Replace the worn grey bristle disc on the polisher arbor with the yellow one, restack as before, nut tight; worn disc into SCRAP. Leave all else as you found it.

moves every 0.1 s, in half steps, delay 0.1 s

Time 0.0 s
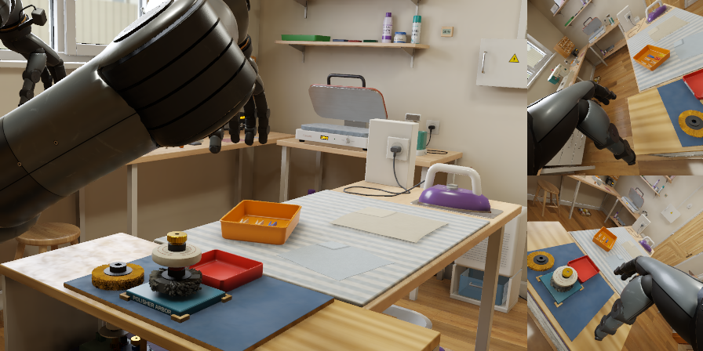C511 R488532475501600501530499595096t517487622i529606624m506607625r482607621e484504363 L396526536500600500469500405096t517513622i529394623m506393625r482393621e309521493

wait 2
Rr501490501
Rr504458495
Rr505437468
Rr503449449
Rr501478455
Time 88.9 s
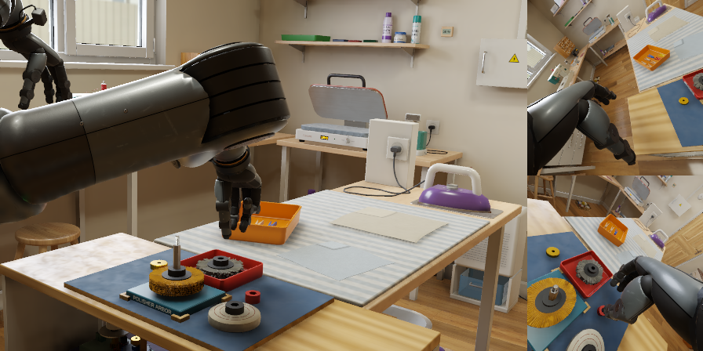C511 R491576507500600500532500595036t517520623i526573624m506573624r487541567e493511395 L396526536500600500469500405096t517513622i529394623m506393625r482393621e309521493

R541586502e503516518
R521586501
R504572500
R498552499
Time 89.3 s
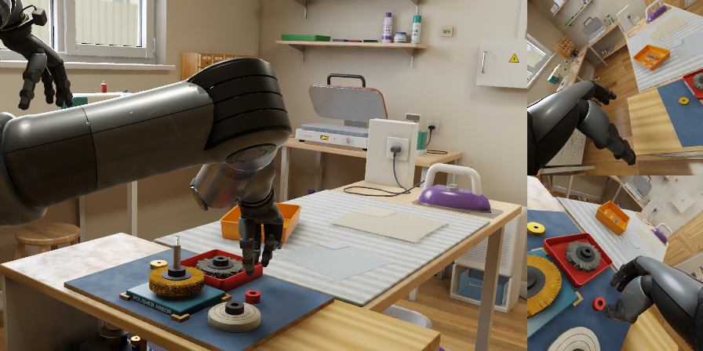C511 R499594508500600500532500595036t517520623i526573624m506573624r487541567e494515399 L396526537500600500469500405096t517513622i529394623m506393625r482393621e309521493

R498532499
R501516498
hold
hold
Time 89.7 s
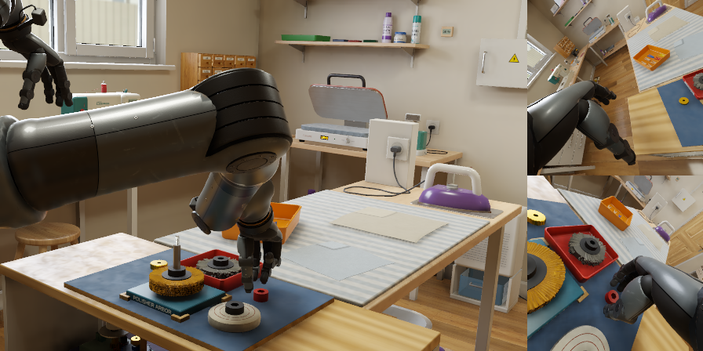C511 R499600508500600500532500595036t517520623i526573624m506573624r487541567e494517401 L396526536500600500469500405096t517513622i529394623m506393625r482393621e309521493

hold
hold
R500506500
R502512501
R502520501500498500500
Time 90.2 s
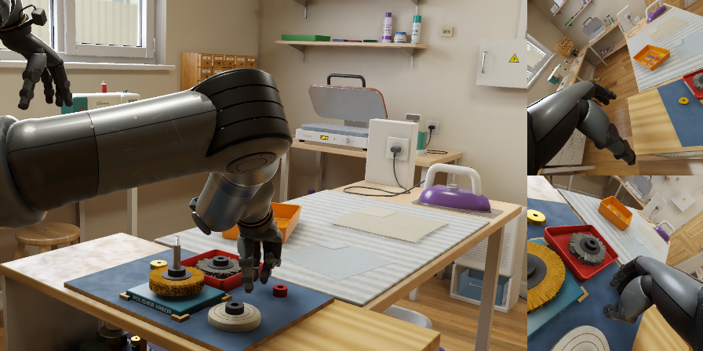C511 R499601508500600500532500595036t517520623i526573624m506573624r487541567e494518401 L396526536500600500469500405096t517513622i529394623m506393625r482393621e309521493

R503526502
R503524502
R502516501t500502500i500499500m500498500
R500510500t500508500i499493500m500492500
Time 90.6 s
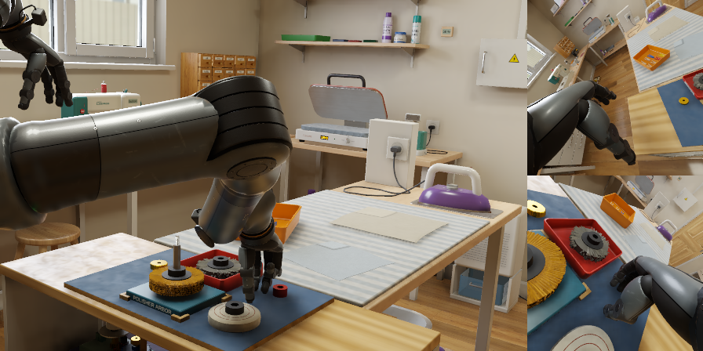C511 R500606508500600500531500595036t517520623i526573624m506573624r487541567e495520403 L396526536500600500469500405096t517513622i529394623m506393625r482393621e309521493

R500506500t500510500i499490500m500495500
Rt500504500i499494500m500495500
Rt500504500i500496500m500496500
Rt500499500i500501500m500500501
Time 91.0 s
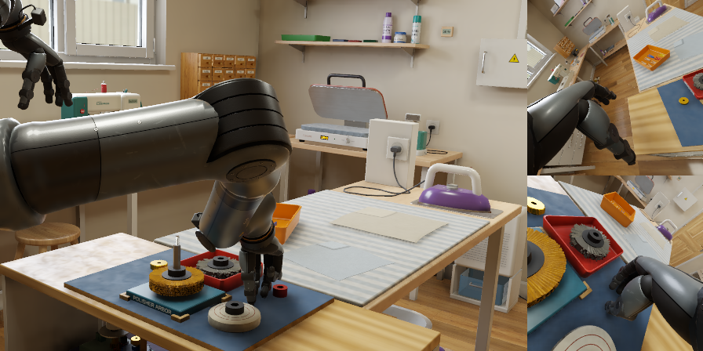C511 R500607508500600500531500595022t516527623i525565624m506567624r487541567e495520403 L396526536500600500469500405096t517513622i529394623m506393625r482393621e309521493

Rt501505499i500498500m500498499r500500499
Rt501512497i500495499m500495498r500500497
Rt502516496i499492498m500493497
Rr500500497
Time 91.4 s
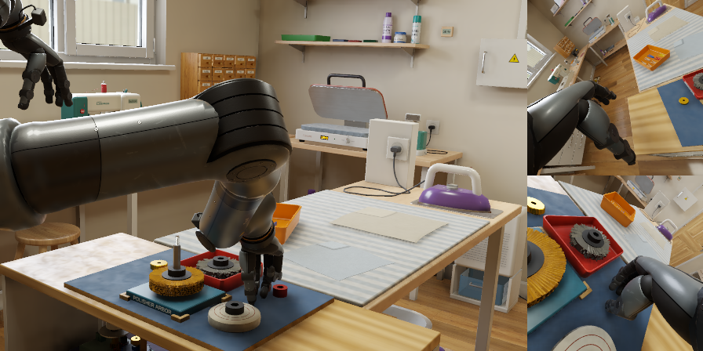C511 R500607508500600500531500595015t517532623i525563624m506563624r487541565e495520403 L396526536500600500469500405096t517513622i529394623m506393625r482393621e309521493

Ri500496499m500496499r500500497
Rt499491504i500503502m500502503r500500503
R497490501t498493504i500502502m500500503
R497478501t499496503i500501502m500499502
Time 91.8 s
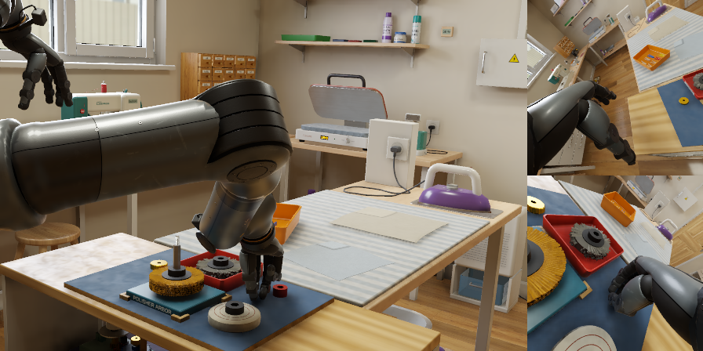C511 R500607508500600500531500595000t518541621i524557623m506558623r487540563e495520403 L396526536500600500469500405096t517513622i529394623m506393625r482393621e309521493

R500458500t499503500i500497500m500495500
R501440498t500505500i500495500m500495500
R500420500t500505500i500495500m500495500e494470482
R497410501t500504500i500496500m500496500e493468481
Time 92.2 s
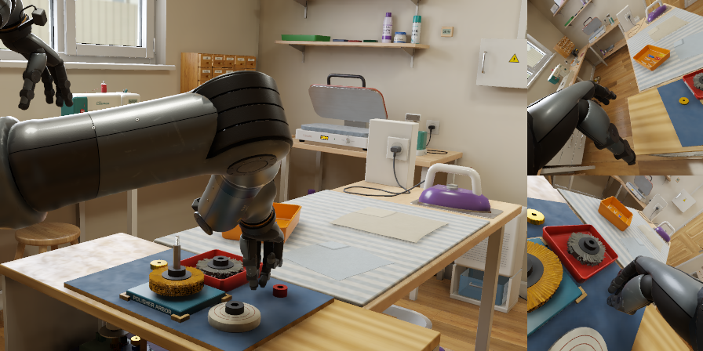C511 R500599508500600500531500595001t517538623i524557624m506555625r487541566e494517400 L396526537500600500469500405096t517513622i529394623m506393625r482393621e309521493

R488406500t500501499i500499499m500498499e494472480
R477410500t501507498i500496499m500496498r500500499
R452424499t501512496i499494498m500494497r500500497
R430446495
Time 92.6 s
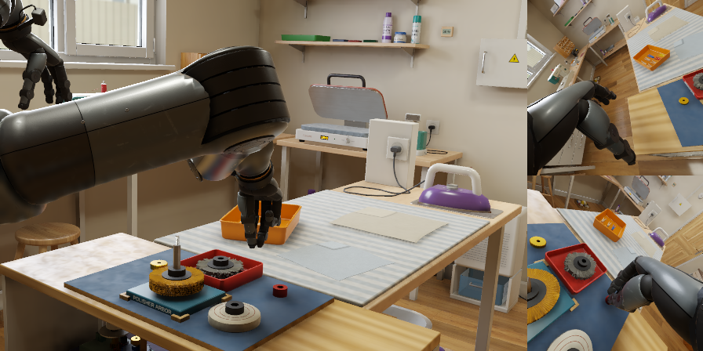C511 R497579508500600500531499595000t517541623i524554624m506551624r487541566e493511396 L396526536500600500469500405096t517513622i529394623m506393625r482393621e309521493

R414470495t500503499i500498499m500499500r500500497
R406488497t501502499r500500497
R409500496r500500497
R416502496r500501498e493488519
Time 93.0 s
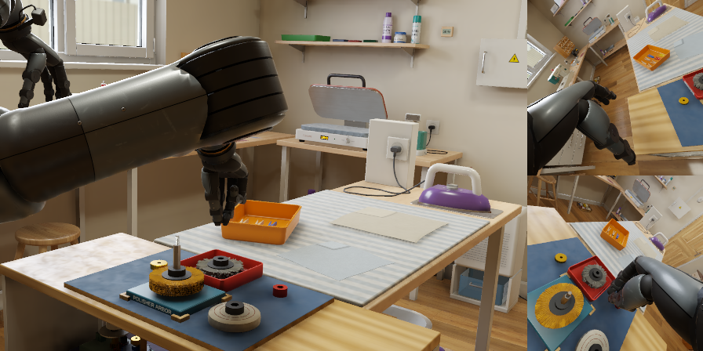C511 R480571507501600500531499595000t517542623i524554624m506551624r487541562e492509395 L396526536500600500469500405096t517513622i529394623m506393625r482393621e309521493

R435506495
R453510497
R473518498r500500501
R489520498
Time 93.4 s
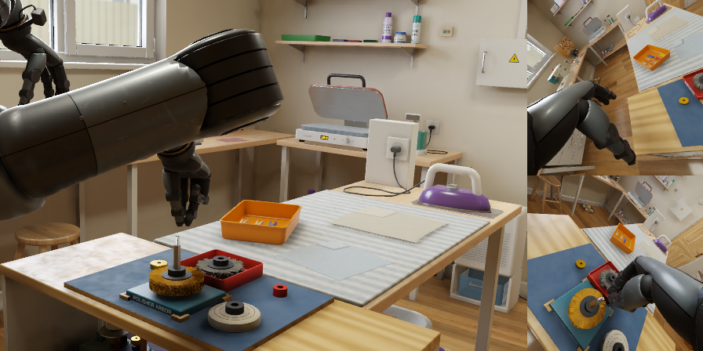C511 R465572506501600500531499595000t517542623i524553624m506551624r487542560e491508399 L396526536500600500469500405096t517513622i529394623m506393625r482393621e309521493

hold
R500504500
hold
hold
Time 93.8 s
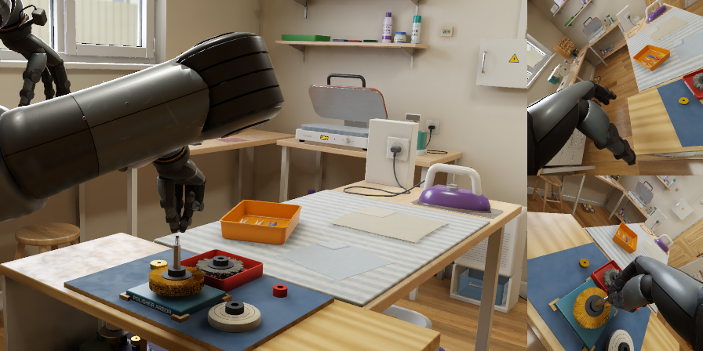C511 R463575506500600500531500595000t517542623i524553624m506551624r487541561e491508400 L396526536500600500469500405096t517513622i529394623m506393625r482393621e309521493

R502492501
R509484501500502500500t500497500i500503500m500505500r500499501
R532486505t500486501i501513501m500514501r500499504
R555494510500502500500t500480501i502516501m500522502r500499505
R575500515t500482500i501515500m500517500
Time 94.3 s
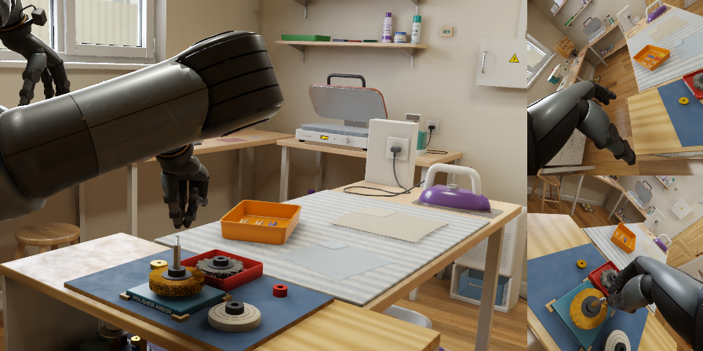C511 R466572507500600500532500595002t517538623i524558625m506556624r487541563e491508399 L396526536500600500469500405096t517513622i529394623m506393625r482393621e309521493

R589504519500504500500r500500502
R595506518t500496500e501502503
R595506518500504500500i500502500e499500509
R595506518e499504513
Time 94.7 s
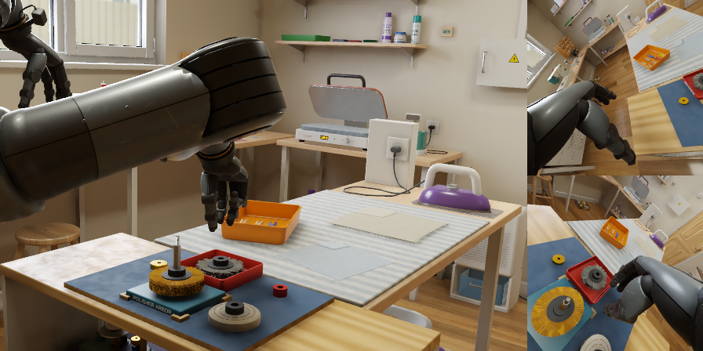C511 R485573511500600500534500594035t517521623i526572625m506573624r487540567e492509399 L396526536500600500469500405096t517513622i529394623m506393625r482393621e309521493

R593512517501504498500
R586528517501504498500
R575550515500504500500
R550572510
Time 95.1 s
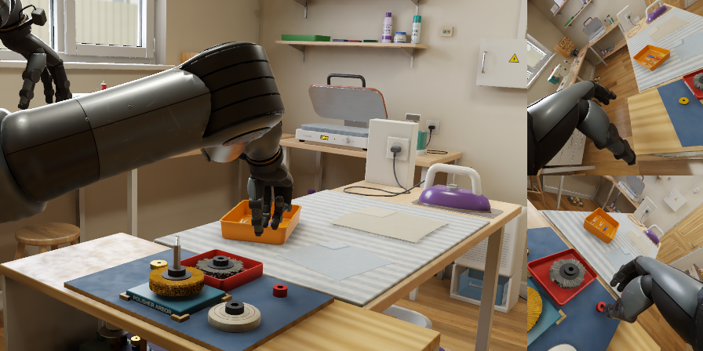C511 R505577515500600500537500593036t517520624i526573625m506573624r487540567e492511403 L396526536500600500469500405096t517513622i529394623m506393625r482393621e309521493

R526582504
R509576501e501520517
R503564499501500498500e501516514
R500544500e501514510
